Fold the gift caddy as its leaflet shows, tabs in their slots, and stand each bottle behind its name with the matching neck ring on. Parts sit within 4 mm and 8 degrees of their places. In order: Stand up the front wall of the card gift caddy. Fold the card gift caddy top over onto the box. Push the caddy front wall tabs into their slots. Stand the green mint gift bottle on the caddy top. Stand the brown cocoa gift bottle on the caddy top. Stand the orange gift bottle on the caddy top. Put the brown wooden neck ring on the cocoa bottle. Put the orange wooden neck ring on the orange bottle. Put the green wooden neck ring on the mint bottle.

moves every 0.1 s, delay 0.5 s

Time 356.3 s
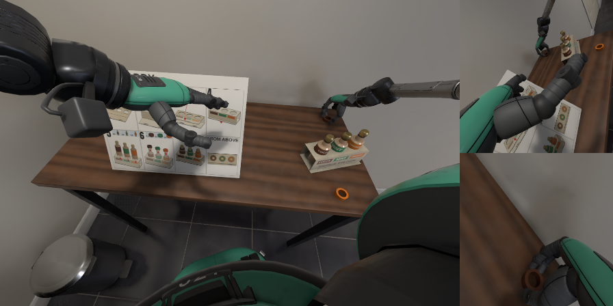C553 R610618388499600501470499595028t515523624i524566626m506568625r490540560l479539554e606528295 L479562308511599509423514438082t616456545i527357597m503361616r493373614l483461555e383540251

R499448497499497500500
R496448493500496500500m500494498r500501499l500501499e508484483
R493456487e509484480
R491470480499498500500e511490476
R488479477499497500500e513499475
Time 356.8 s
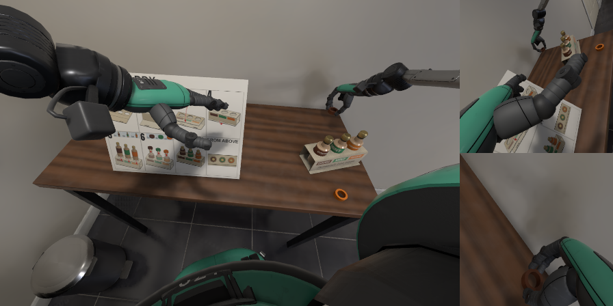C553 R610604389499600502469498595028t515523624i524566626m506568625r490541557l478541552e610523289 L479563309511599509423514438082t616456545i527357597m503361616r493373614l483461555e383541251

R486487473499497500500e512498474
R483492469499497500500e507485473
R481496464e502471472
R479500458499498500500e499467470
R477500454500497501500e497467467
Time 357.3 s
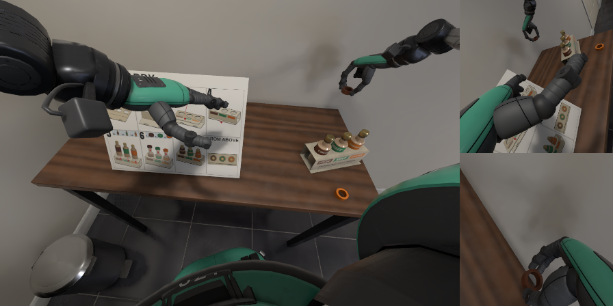C553 R608580384500600503464497593028t515523624i524566626m506568625r490542556l478542551e615515279 L479562308511599509423514438082t616456545i527357597m503361616r493373614l483461555e383540250

R476501451499497501500
R475501451499497501500
R475501452499497500500
R474501453499497500500
R476504456
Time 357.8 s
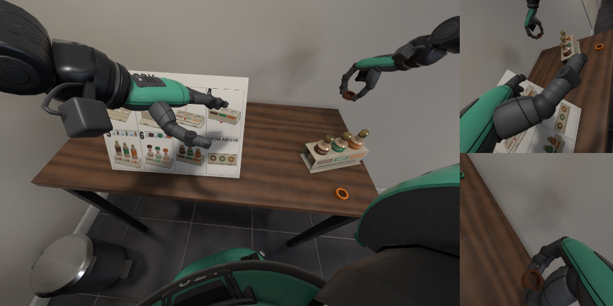C553 R599576368500600502460498592028t515523624i524566626m506568625r490543556l478542551e618506264 L479562308511599509423514438082t616456545i527357597m503361616r493373614l483461555e383540250

R480509462499498501500
R487513475
R494515489
R499513498
R500507500
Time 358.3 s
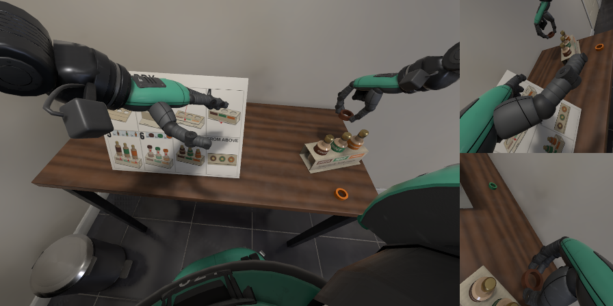C553 R586576343500600503456498590028t515523624i524566626m506568625r490543556l478542551e614493247 L479562309511599509423514438082t616456545i527357597m503361616r493373614l483461555e383541251

hold
hold
hold
hold
R499501503
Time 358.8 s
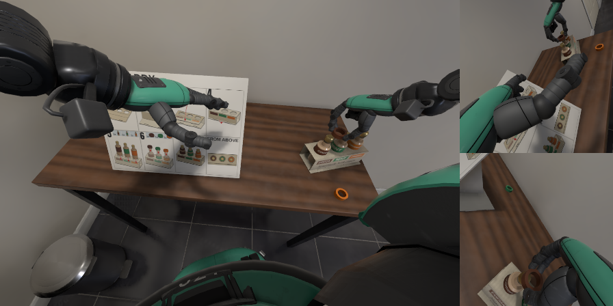C553 R580582332499600502454498589028t515523624i524566626m506568625r490543556l478542551e612490242 L479562309511599509423514438082t616456545i527357597m503361616r493373614l483461555e383541251

R497502505
R496502506
R496502506
R498504504
R499507501
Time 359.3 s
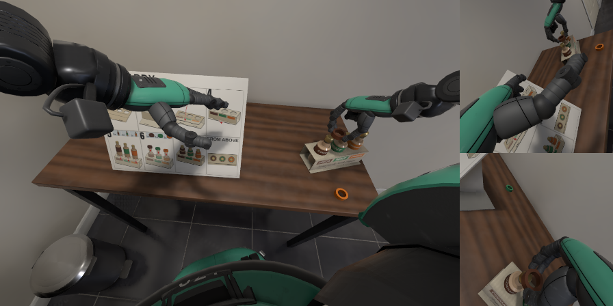C553 R580583332499600502454498589028t515523624i524566626m506568625r490543556l478542551e612490243 L479562309511599509423514438082t616456545i527357597m503361616r493373614l483461555e383540251

R500508500
R500510500
R500512500
R500516500
R500517500
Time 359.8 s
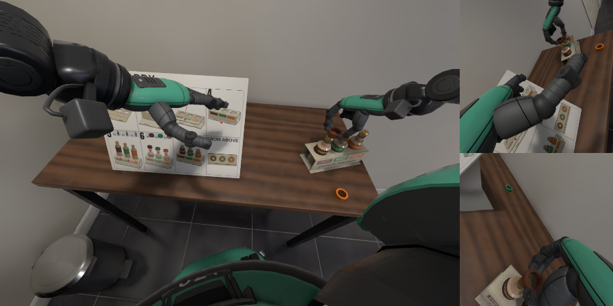C553 R578584335499600502454498589028t515523624i524566626m506568625r490543556l478542551e612490247 L479562309511599509423514438082t616456545i527357597m503361616r493373614l483461555e383540251

R500517500
R500513500
R500507500
R500503499
hold
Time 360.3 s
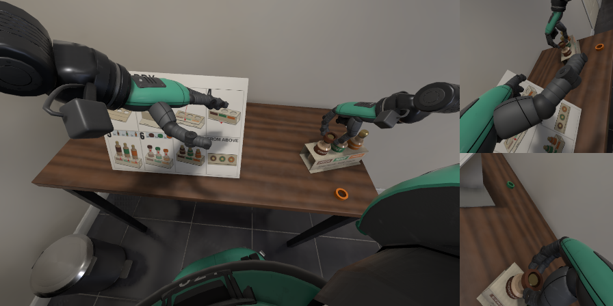C553 R578590335499600502454498589028t515523624i524566626m506568625r490543556l478542551e612491251 L479562309511599509423514438082t616456545i527357597m503361616r493373614l483461555e383540251

hold
hold
Rt501508499i500496499m500497500
Rt499500500i500499500m500499500
Rt500499500i500501500m500501500
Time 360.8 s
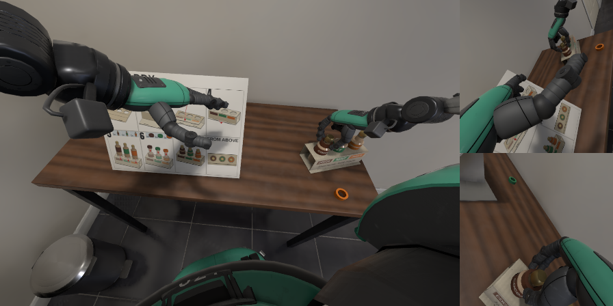C553 R578596335499600502454498589028t515523624i524566626m506568625r490543556l478542551e612492255 L479562309511599509423514438082t616456545i527357597m503361616r493373614l483461555e383540251

Rt500499500i499502500m500502500
Rt500498500i500503500m500503500
Rt500498500i500503500m500503500
Rt500492500i500511500m500508500r500500503l500498503
Rt500492500i500512500m500509500r500499503l500499503
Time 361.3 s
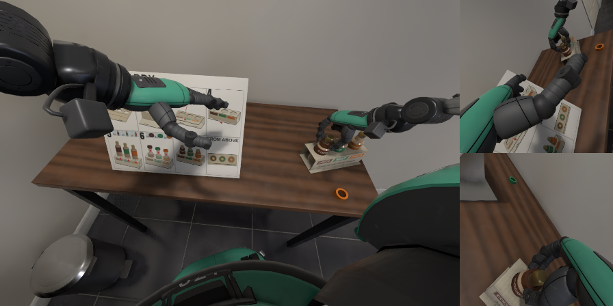C553 R578596335499600502454498589030t515522625i524566626m506568626r490543556l478542551e612491255 L479562309511599509423514438082t616456545i527357597m503361616r493373614l483461555e383540251

Rt500494500i500509499r500498507l501498506
Rt500498500r500499504l501500504
Rr500499503l500500503
Rr500500502l500500502
hold
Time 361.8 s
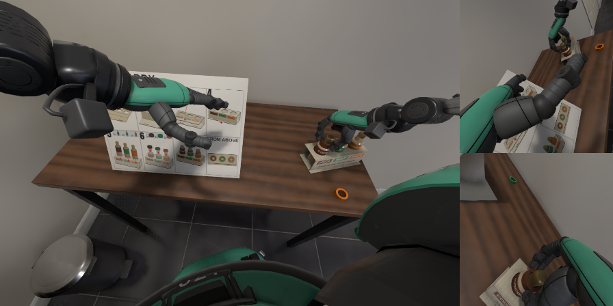C553 R578596335499600502454498589039t515519625i524572626m506573626r490542556l478542551e612491255 L479562309511599509423514438082t616456545i527357597m503361616r493373614l483461555e383540251

Rr500500502
R500494500r500500502l500500501
R500484500e497494490
R508474499500498499500
R521468498500496499500r500500501l501499501
R535470494500494500500
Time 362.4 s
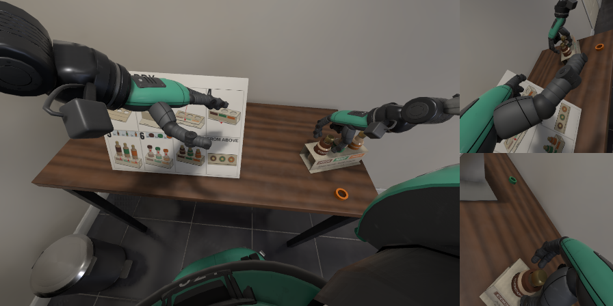C553 R578596335499600502454498589052t515513625i524580625m506580626r490541564l478540558e612491255 L479562309511599509423514438082t616456545i527357597m503361616r493373614l483461555e383540251

R545479488500491500500
R544489476500488500500e508526462
R535496462499488500500e500517460
R520505453499488500500e494511460
R505516451499488500500e493511465
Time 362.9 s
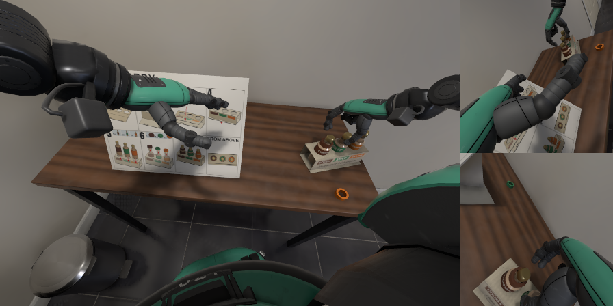C553 R584585334500600502451498587052t515513625i524581625m506580626r490540566l479539559e614492246 L479562308511599509423514438082t616456545i527357597m503361616r493373614l483461555e383540251

R491527456499488500500e494509475
R481536465499488500500e498507487
R476541473499489500500e502506498
R476541479500490499500
R482536485500493499500
